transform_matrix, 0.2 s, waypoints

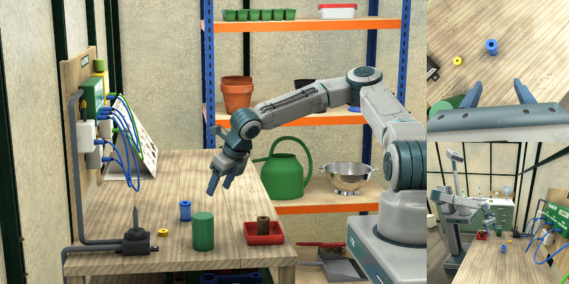R 471 -375 124, 32 -31 -90, -68 -73 1, 64. Base. Camera 578 1206 650, -6 -97 -24, -100 6 -2
matrix: 0.658 -0.682 0.319 0.471 -0.607 -0.731 -0.312 -0.375 0.446 0.012 -0.895 0.124; gripper: 0.064
base: 0.000 0.000 0.000

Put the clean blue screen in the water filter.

matrix: 0.657 -0.676 0.333 0.515 -0.594 -0.737 -0.322 -0.410 0.463 0.014 -0.886 0.120
